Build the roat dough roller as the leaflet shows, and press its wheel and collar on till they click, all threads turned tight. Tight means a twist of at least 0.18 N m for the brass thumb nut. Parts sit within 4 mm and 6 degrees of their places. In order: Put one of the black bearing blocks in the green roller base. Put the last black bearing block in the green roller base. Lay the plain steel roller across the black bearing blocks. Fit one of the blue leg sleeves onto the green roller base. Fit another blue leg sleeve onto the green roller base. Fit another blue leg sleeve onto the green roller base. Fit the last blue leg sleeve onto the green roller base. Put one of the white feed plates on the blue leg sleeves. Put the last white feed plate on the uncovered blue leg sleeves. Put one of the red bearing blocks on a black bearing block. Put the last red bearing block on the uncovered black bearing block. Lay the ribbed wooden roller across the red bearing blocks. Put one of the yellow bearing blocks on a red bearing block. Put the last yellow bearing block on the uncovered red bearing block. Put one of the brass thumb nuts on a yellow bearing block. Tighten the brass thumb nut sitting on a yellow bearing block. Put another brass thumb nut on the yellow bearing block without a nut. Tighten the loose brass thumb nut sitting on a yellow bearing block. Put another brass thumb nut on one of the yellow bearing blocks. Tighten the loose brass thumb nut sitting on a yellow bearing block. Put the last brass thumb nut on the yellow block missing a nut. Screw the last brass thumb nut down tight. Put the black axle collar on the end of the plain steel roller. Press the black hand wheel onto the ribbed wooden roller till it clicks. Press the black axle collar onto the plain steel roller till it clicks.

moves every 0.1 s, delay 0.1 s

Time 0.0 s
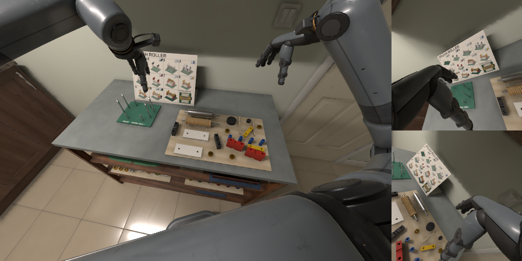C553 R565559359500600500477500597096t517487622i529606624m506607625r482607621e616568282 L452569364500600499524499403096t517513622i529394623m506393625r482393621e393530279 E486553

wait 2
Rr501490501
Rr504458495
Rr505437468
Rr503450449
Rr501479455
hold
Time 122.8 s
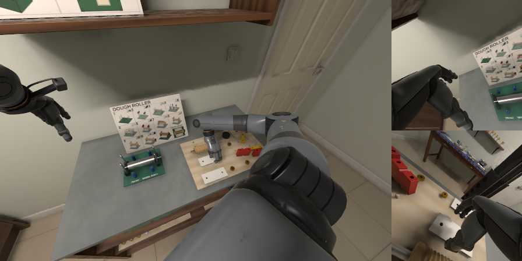C545 R527665363500600500535500406066t517505624i527588625m506588625r487540566e572579332 L397572326500600499566499425096t517513622i529394623m506393625r482393621e384533223 E459545

hold
hold
R499500500500498500500
R499501499500496500500
R499507499
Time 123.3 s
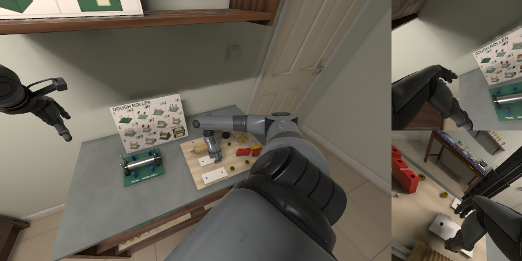C545 R527665363500600500537500407066t517505624i527588625m506588625r487540566e572579332 L397572326500600499566499425096t517513622i529394623m506393625r482393621e384533223 E459545

R500513499
R500515500
R500514501
R500511500
R500508500
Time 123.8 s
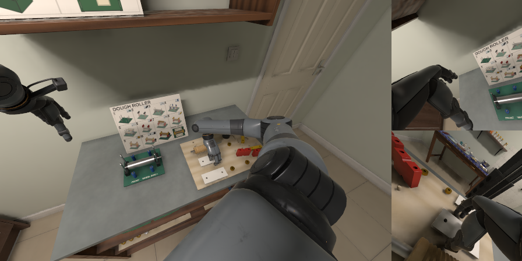C545 R527672363500600499538500407066t517505624i527588625m506588625r487540566e569583331 L397572326500600499566499425096t517513622i529394623m506393625r482393621e384533223 E459545

hold
R500503499
hold
hold
Rt500506500i499494500m500494501
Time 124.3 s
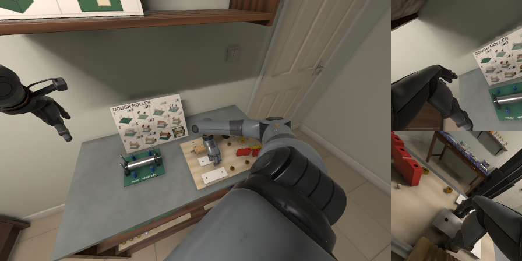C545 R526673363500600500538500407066t517505624i527588625m506588624r487540566e569584332 L397572326500600499566499425096t517513622i529394623m506393625r482393621e384533223 E459545

Rt500511500i499489500m500489501
Rt500512500i499488500m500488500
Rt500511500i500495500m500489500
Rt500506500m500501500
Rt501518498i499491499m500497499r500500498
Rt502530494i499485497m500490497r500500497
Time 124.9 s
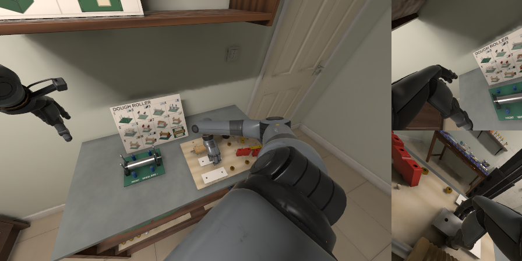C545 R526673363500600500538500407053t517511624i527580625m506580625r487540566e569583332 L397572326500600499566499425096t517513622i529394623m506393625r482393621e384533224 E459545

Rt503532493i499482497m500488497r500500497
Rt503534492i498479496m500485496r500500497
Rr500500497
Rr500500497
Rr500500497
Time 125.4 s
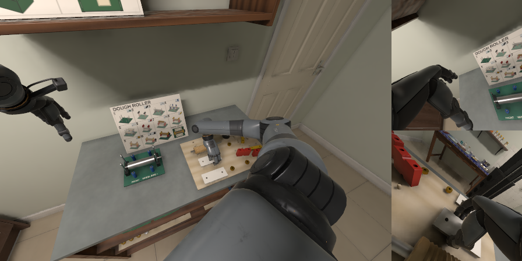C545 R526673364500600500538500407050t516513624i527580625m506580624r487540562e569583332 L397572326500600499566499425096t517513622i529394623m506393625r482393621e384533223 E459545

hold
R500499500t504533492r500501498
R500490500500500500500
R500475501
R500460500r500501499
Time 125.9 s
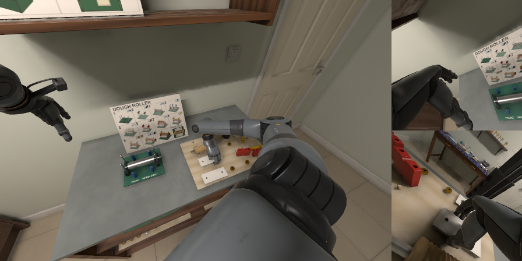C546 R526671363500600500538500407050t516514624i527580625m506580624r487541558e570582331 L397572326500600499566499425096t517513622i529394623m506393625r482393621e384533223 E459545

R490454497
R475456493
R459466490e486495510
R447479488
R441487487499501500500e466508514
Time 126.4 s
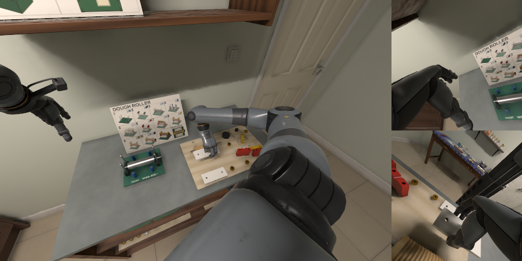C545 R516650361500600501538501407050t516514624i527580625m506580624r487542557e570574334 L397572326500600499566499425096t517513622i529394623m506393625r482393621e384533223 E459545

R439488486e462505514
R440485486e460500514
R441483485500501500500e459498512
R442482485e457498509
R441483486500501501500e455494507
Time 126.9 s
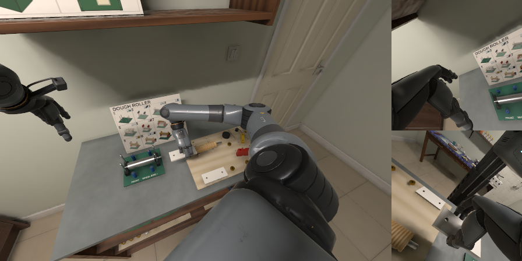C545 R484642354501600500537500407050t516514624i527580625m506580624r487542557e550576341 L397572326500600499566499425096t517513622i529394623m506393625r482393621e384532223 E459545

R441486486e451495504
R440489486e447499499
R439494485
R439498485
R447509486500501501500
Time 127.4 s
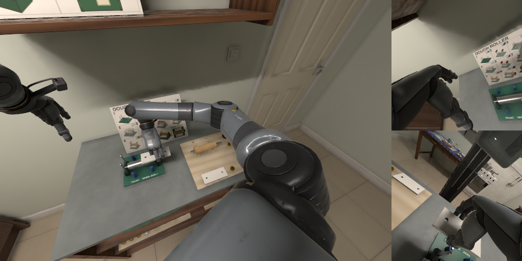C545 R451635346501600500536499407050t516514624i527580625m506580624r487542557e521575342 L397572326500600499566499425096t517513622i529394623m506393625r482393621e384533223 E459545

R458524489
R474536494
R489542498
R499538500501500501500t505533492m500485497r500501499
R502526501
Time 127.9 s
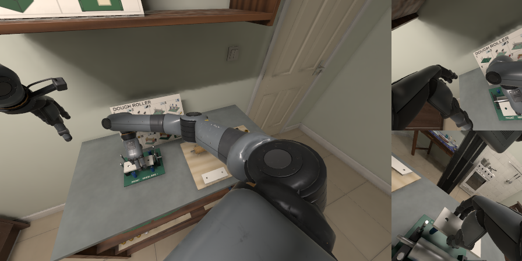C545 R432649341501600499535499406050t516514624i527580625m506580624r487542557e498579331 L397572326500600499566499425096t517513622i529394623m506393625r482393621e384533223 E459545

R501515501
R500507500
R500503500
hold
hold
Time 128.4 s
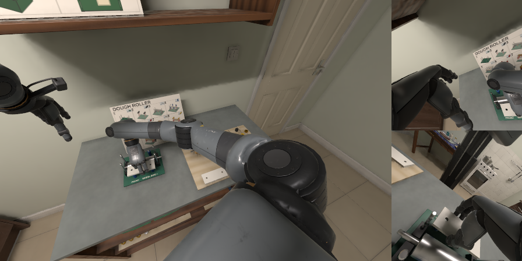C545 R432657341500600499535499406050t517513624i527580625m506580625r486543556e495582328 L397572326500600499566499425096t517513622i529394623m506393625r482393621e384533223 E459545

hold
R500499499498498502500
R499500499497497503500
R499502499
R499504499
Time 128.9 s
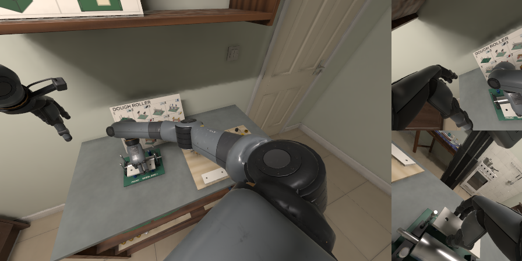C545 R432657340498600497537498407050t517513624i527580625m506580625r486543556e495582327 L397572326500600499566499425096t517513622i529394623m506393625r482393621e384533223 E459545

R500505500
R500506500
R500507500
R500507500500499500500
hold
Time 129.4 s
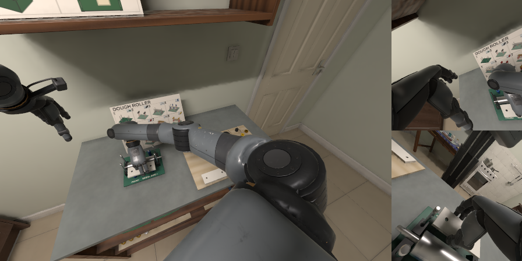C545 R432661340498600496538498407050t517513624i527580625m506580625r486543556e493583325 L397572326500600499566499425096t517513622i529394623m506393625r482393621e384533223 E459545

hold
hold
R501500500
hold
R500501500
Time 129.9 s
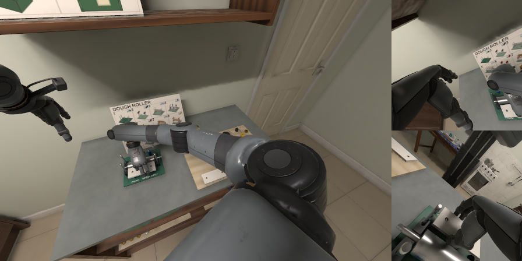C545 R432662340498600496538498408050t517513624i527580625m506580625r486543556e491583324 L397572326500600499566499425096t517513622i529394623m506393625r482393621e384533223 E459545

R500502500
R500502500
hold
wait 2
Rt501517498i499490499m500493499
Rt500499500i500499500m500499500
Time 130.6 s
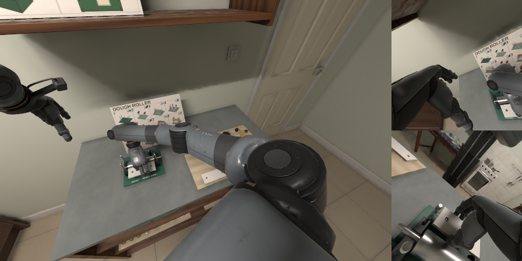C545 R432662340498600497538498408050t517513624i527580625m506580625r486543556e491583324 L397572326500600499566499425096t517513622i529394623m506393625r482393621e384533223 E459545

Ri500501500m500501500
Rt500499500i500501500m500501500
Rt500498500i500502500m500502500
Rt500497500i500502500m500502500
Rt500493500i501505500m500506500r500499504
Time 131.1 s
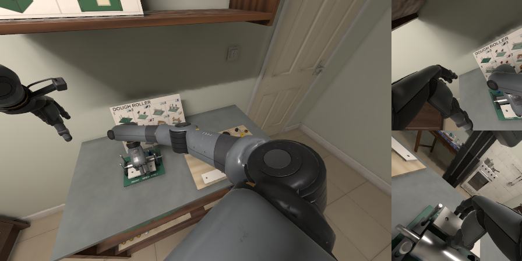C545 R432662340498600497538498408055t517512624i527583625m506583625r486543556e491583324 L397572326500600499566499425096t517513622i529394623m506393625r482393621e384533223 E459545

Rr500497506
Rt499492500i500502500m500502500r500497507
Ri500499500m500499500r500499505
Rr500500504
Rt499492499
